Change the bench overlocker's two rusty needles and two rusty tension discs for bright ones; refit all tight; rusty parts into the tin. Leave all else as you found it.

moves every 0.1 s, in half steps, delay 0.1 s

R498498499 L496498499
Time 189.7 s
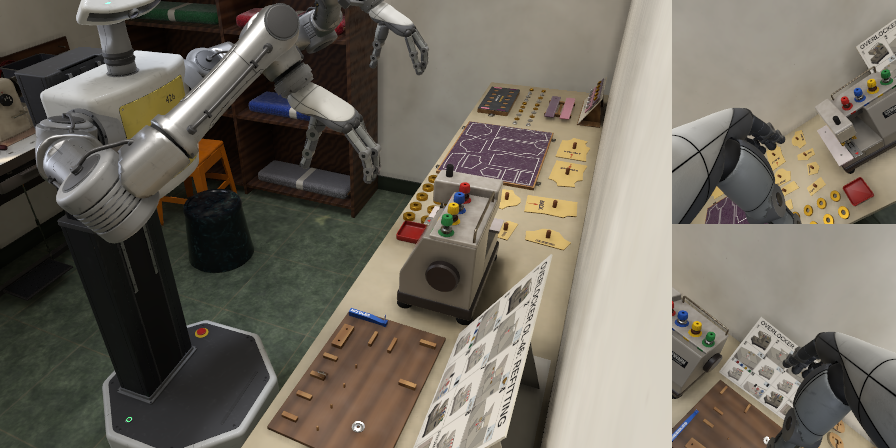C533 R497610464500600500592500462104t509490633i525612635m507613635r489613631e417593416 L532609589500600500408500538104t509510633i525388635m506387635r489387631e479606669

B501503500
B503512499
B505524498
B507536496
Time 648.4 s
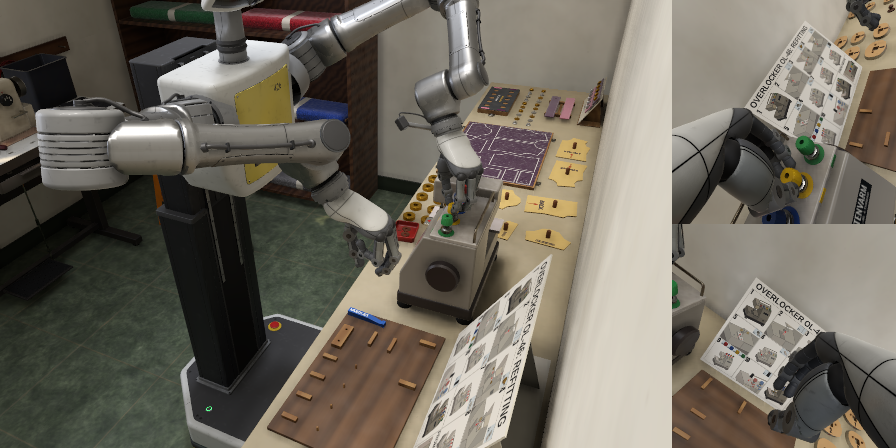C533 R509650447500600500590500457024t515531634i525571635m507571635r489543571e416572412 L556655502501600501464500593014t516466634i525435635m507437635r489454560e559564602

L498498501498502501500t499482494
Lt499482494
Lt499482494i499507498
Lt499484495i499506498m499507497
Lt499494498i500503499m500503498
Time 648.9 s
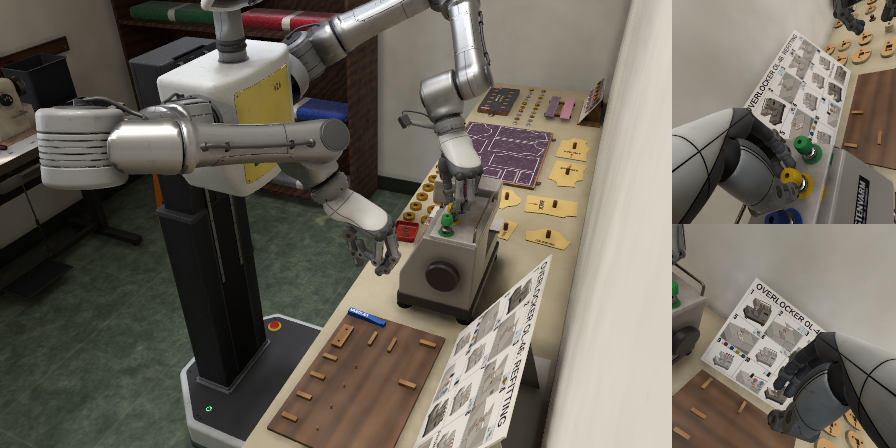C533 R509650447500600500590500457024t515531634i525571635m507571635r489543571e416572412 L556655502500600500465500594015t516467634i526435635m507436635r489454560e559564602

Lt500501500i499500500m500499500
Li500499500
Lm500499500
Lt500500499i500499500m500499500
Lt500501500i500497500m500497500
Lt500502500i500497500m500496500
Lt500502500m500497500
Lm500499500
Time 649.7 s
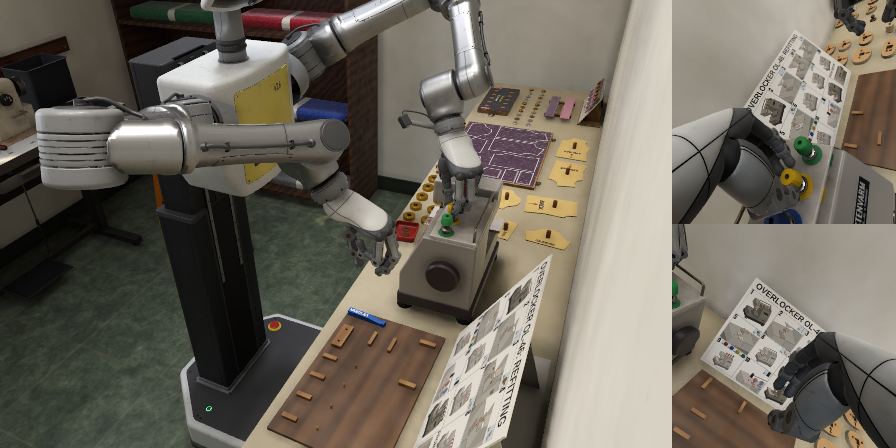C533 R509650447500600500590500457024t515531634i525571635m507571635r489543571e416572412 L556655502500600500465500594022t515470634i526431635m507432635r489454560e559564602

L499498504500498500500i500499500m500497500r500502505
L497496505501474502500i500498500r500503507e496494486
L497492505500442500500r500502508e491486467
L498490501499422498500r500501506e485480446
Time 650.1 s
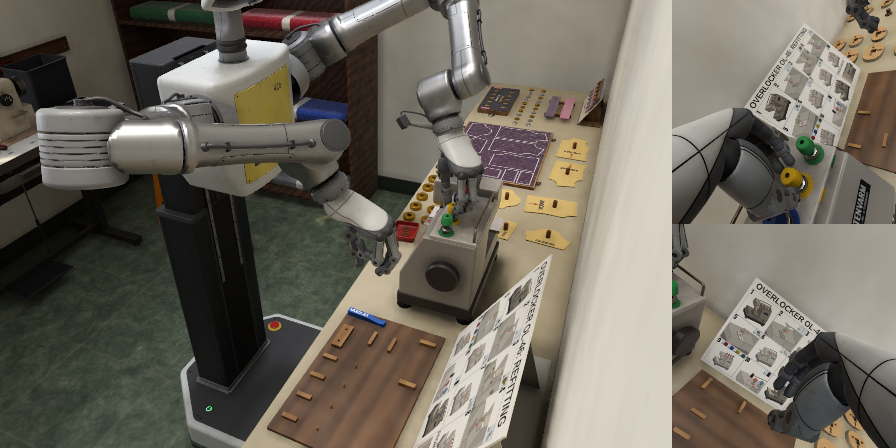C533 R509650447500600500590500457024t515531634i525571635m507571635r489543571e416572412 L556655503499600500446499584025t515471633i526429635m507429635r489457567e558562599

L498488499499406498500t500500501r500500504e476474421
L498488501500396500500e467474403
L498492501501392498500
L499496502501390498500r500500501
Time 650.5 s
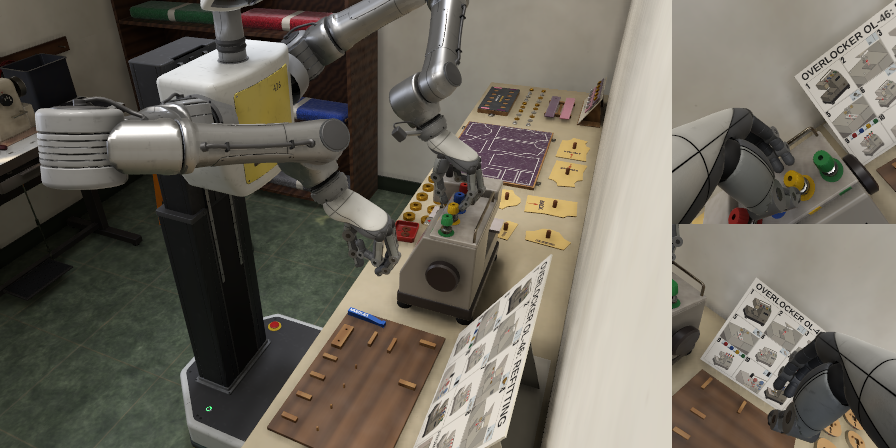C533 R509650447500600500590500457024t515531634i525571635m507571635r489543571e417572412 L556653502499600499403499526026t515471634i526429635m507429635r489457570e552557581

L499498502502390499500
L499498502502392499500
L499498502502392499500e471522417
L497498503502392499500
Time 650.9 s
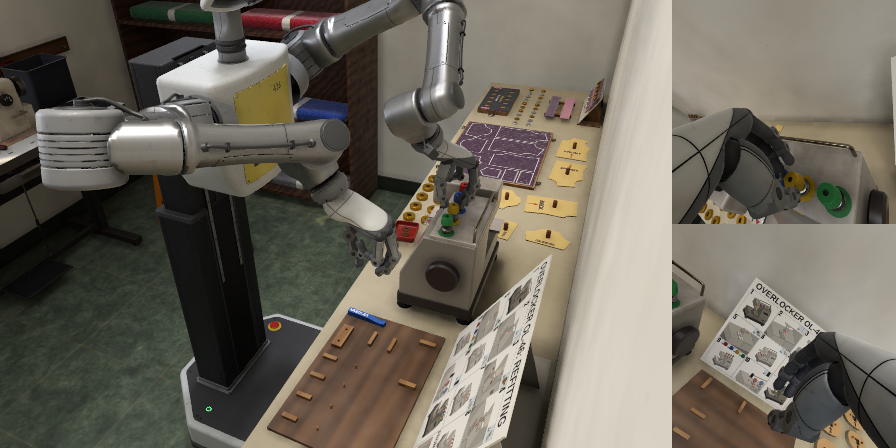C533 R509650447500600500590500457024t515531634i525571635m507571635r489543571e417572412 L556653502499600499415499447026t515471634i526429635m507429635r489457571e547561564

L497498503502392499500
L499500502500390500500
L501500502500392500500e506554469
L499500504501392502500
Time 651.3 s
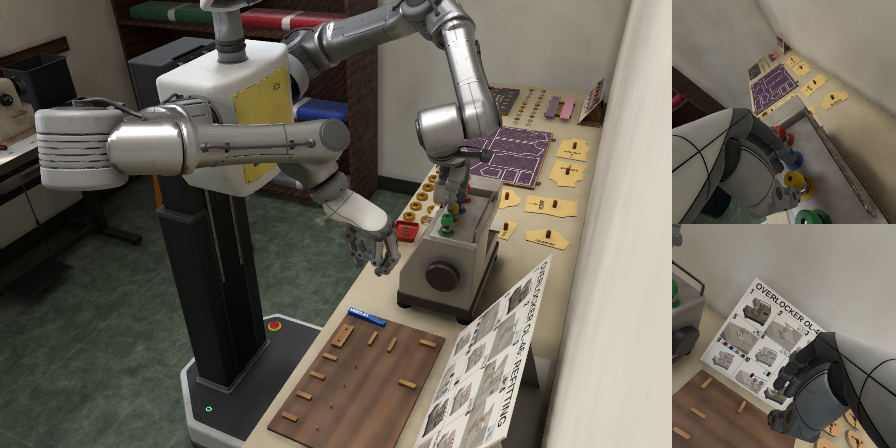C533 R509650447500600500590500457024t515531634i525571635m507571635r489543571e417572412 L556653502500600500480500402026t515471634i526429635m507429635r489457571e546570555

L497498503501392502500
L499500504500392500500
L499500504498392501500
L499500504498392501500e534528542
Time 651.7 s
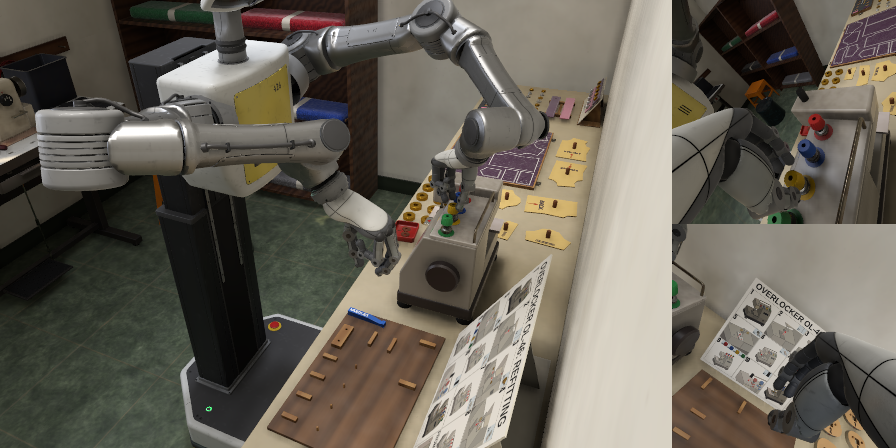C533 R509650447500600500590500457024t515531634i525571635m507571635r489543571e417572412 L555653502501600500557500418026t515471634i526429635m507429635r489457571e552580558

L499500504498392501500
L499498504498392501500
L499498504499390502500
L499498504497390503500
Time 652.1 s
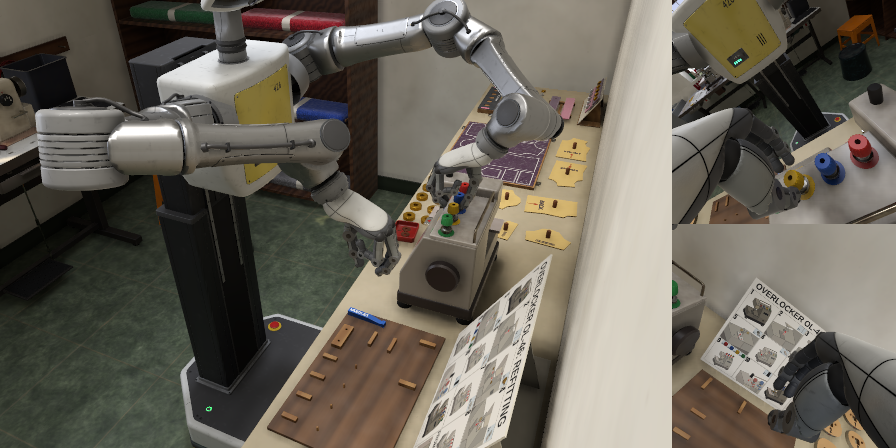C533 R509650447500600500590500457024t515531634i525571635m507571635r489543571e416572412 L556653502501600501599499485026t515471634i526429635m507429635r489457571e560581574

L499498504496392501500
L499498502498392501500
L499502502498390501500
L497506503496390501500
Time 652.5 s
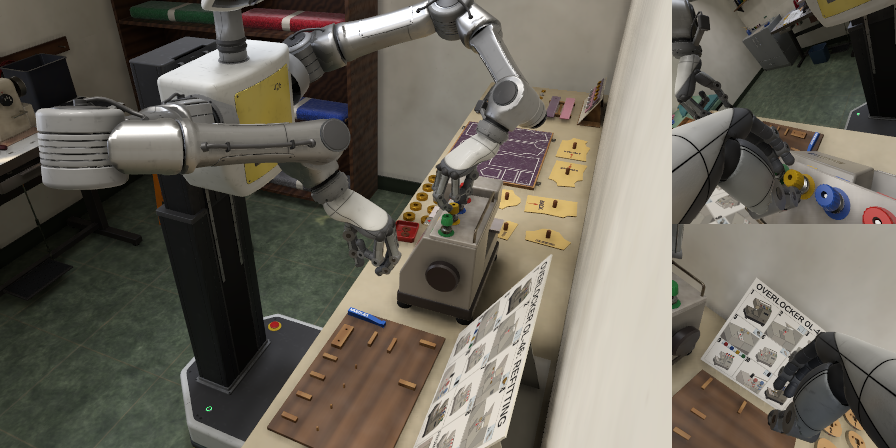C533 R509650447500600500590500457024t515531634i525571635m507571635r489543571e416572412 L556654502500600502579499562026t515471634i526429635m507429635r489457571e563575594

L497508503496390499500
L499506504496402499500
L499500504496442499500
L499498502498480499500
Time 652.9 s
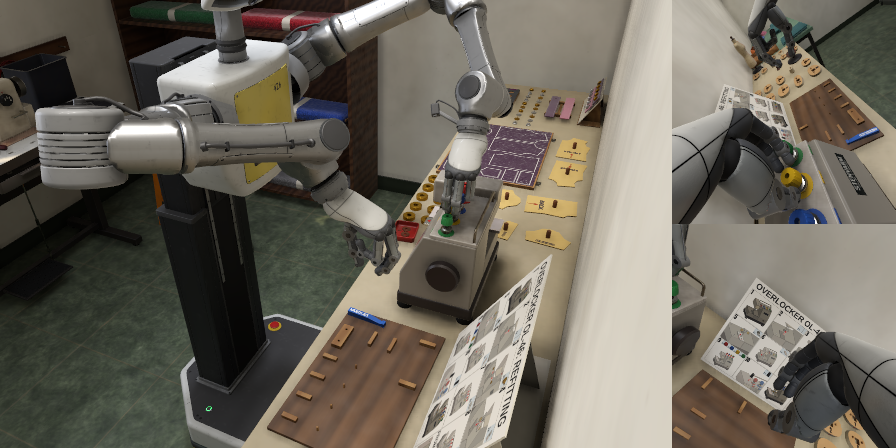C533 R509650447500600500590500457024t515531634i525571635m507571635r489543571e416572412 L555655502500600500525500597026t515471634i526429635m507429635r489457571e559563602

hold
hold
Lt500497500m500501501
Lt501494500i500503501m500504501
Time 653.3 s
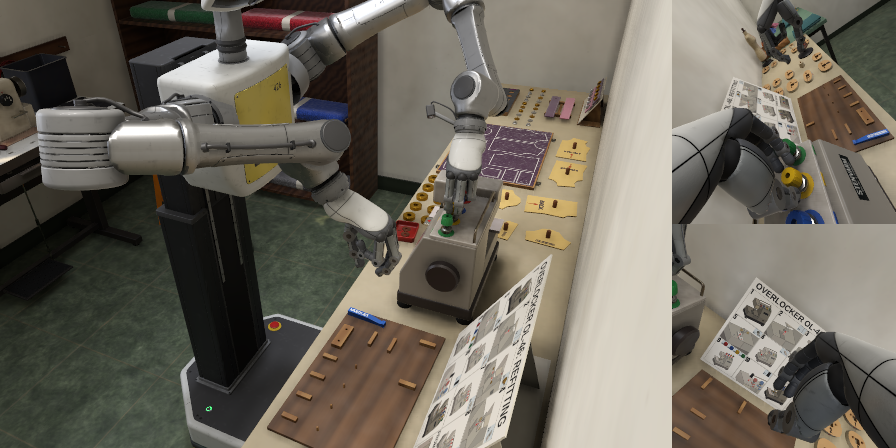C533 R509650447500600500590500457024t515531634i525571635m507571635r489543571e416572412 L556655502500600500523500597025t515470634i526429635m507429635r489457571e559563602

L497498503m500505500
Lt501495500i500504500m500506499
Lt500500499i500506500m500506500
Li500506500m500501500
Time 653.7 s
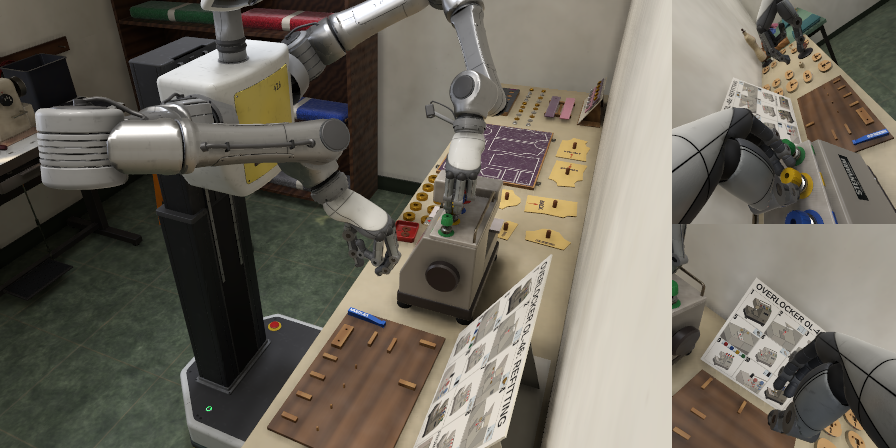C533 R509650447500600500590500457024t515531634i525571635m507571635r489543571e416572412 L556655502500600500524500597017t516467635i526433636m507434636r489457571e559563602

Li500505500
Lt501491498i499502499m500504498
Lt502480495i498506497m499509496r500500497
Lt502481495
Lt502480494i499508497m499509496r500500497
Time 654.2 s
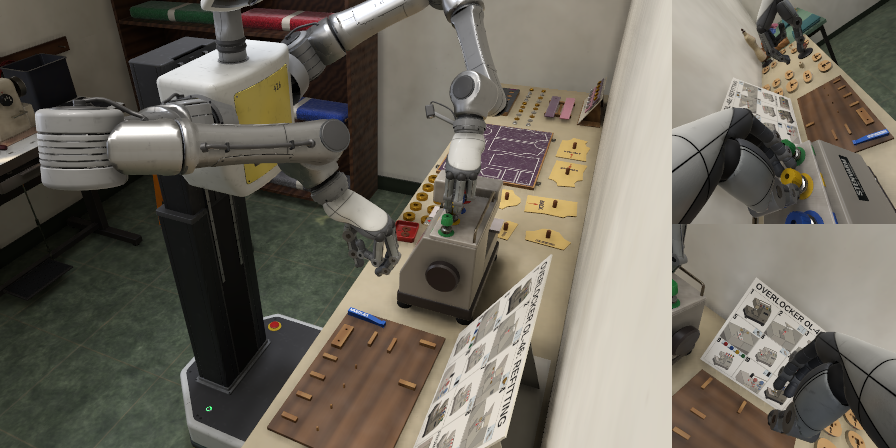C533 R509650447500600500590500457024t515531634i525571635m507571635r489543571e416572412 L556655502500600500524500597015t516466634i525435635m507435635r489457570e559563602

Lt502480494i499509497m500510496r500500497
L498498501500510500500t502480494r500500497
L498498501500548500500t502480494r500500497
L499498502500588500500t502478492i498509496r500499497
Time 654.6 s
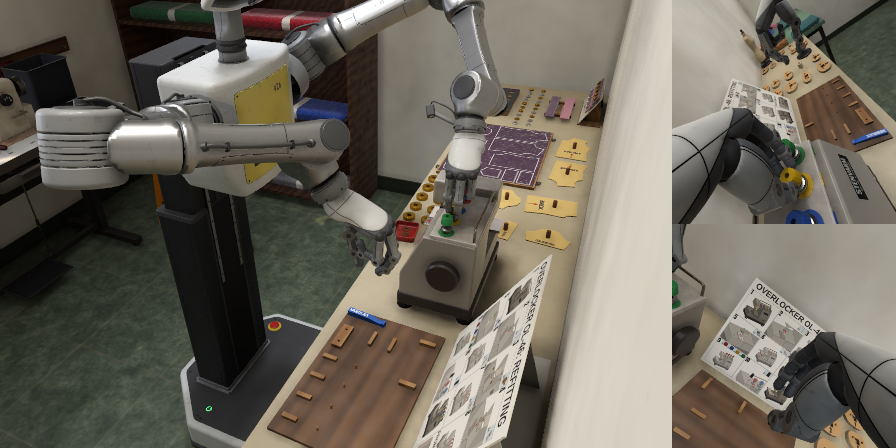C533 R509650447500600500590500457024t515531634i525571635m507571635r489543571e416572412 L556655502500600500531500595014t516466634i526435635m507435635r489457566e561567602

L499500502500606500500t502475491i498511496m499511495r500499497e526574449
L499500502500610500500t503473490i498513496m499513494r500499497
L496498501500610500500t502473489i497514495m499514493r500499497
L497498503502608499500t502473489
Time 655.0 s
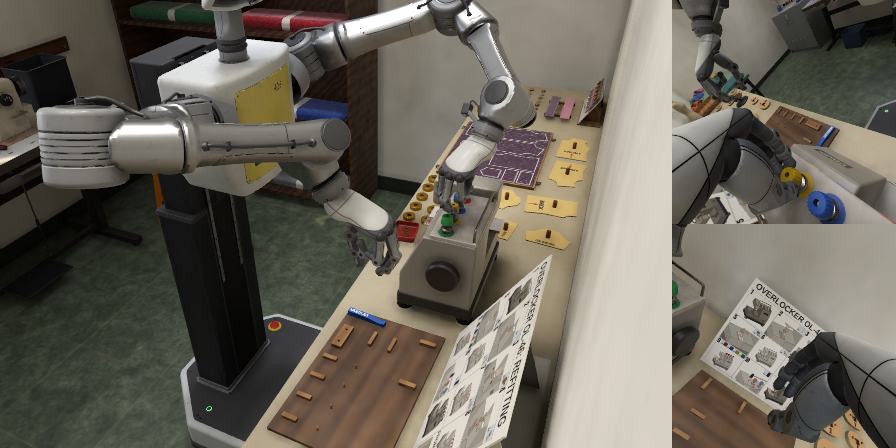C533 R509650447500600500590500457024t515531634i525571635m507571635r489543571e416572412 L556655502500600499589500546013t516465634i526435636m506435635r489455562e564580589

L497498503502608499500t502473489r500499499
L497498503502610499500t502473490m500513494r500498499
L497498503502610499500t502473489e461508397
L497498503501608498500t502473489
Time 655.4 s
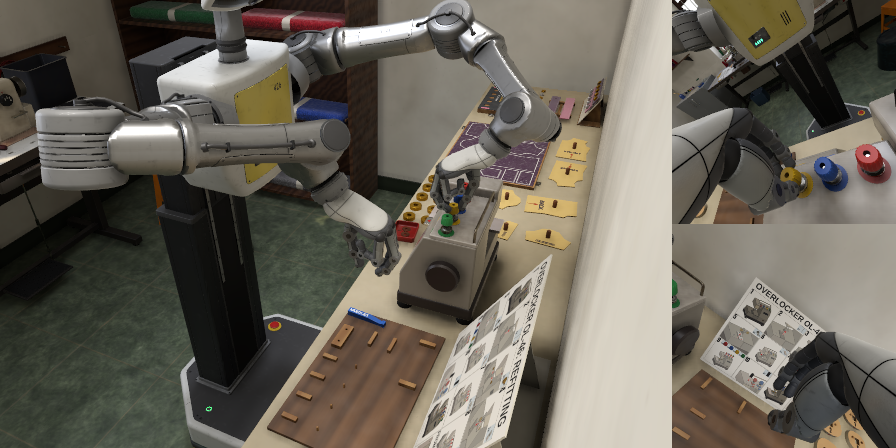C533 R509650447500600500590500457024t515531634i525571635m507571635r489543571e416572412 L556655502499600499595500468013t516465634i525434635m506436635r489454560e559584568

L499498504501608498500t502473489
L499498504501610498500t502473489i498515494
L499498504501610498500t501473489
L499498504501608498500t501473489
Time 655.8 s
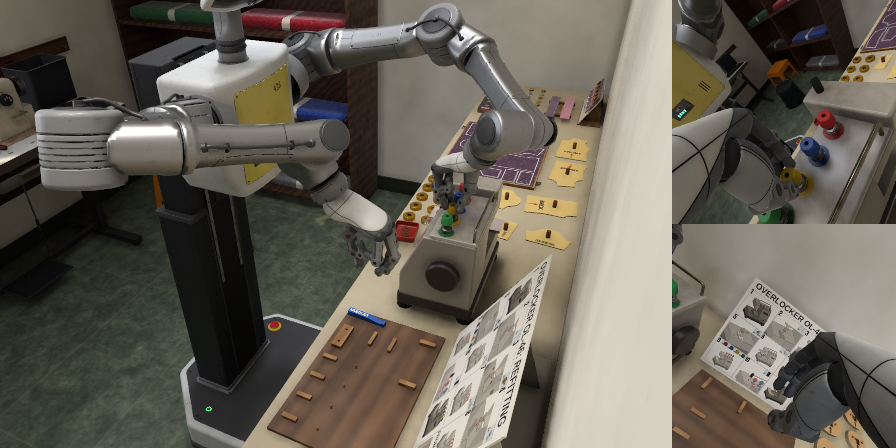C533 R509650447500600500590500457024t515531634i525571635m507571635r489543571e417572412 L555655502499600499541499409013t516465634i525435635m506436635r489453560e551580557

L499496504501608498500t501473489e470452481
L501496504501608498500t501473489m500512494
L501496504499608498500t501473489
L501496504499606498500t501473489i499514495
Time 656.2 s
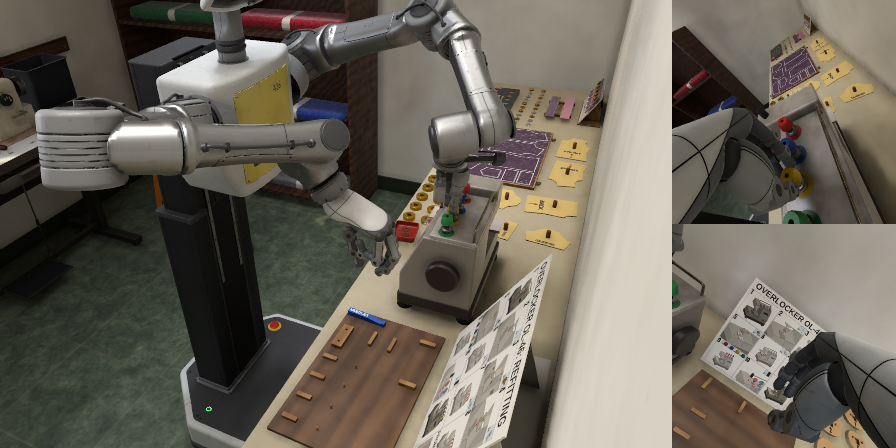C533 R509650447500600500590500457024t515531634i525571635m507571635r489543571e417572412 L555655502500600500462500408013t516465634i525435635m506437635r489453560e547569557

L501496504499608498500t501473489
L501496502500608500500t501473489e505460548
L502496501500606500500t500472489m500511495
L501496502500606500500t500473490
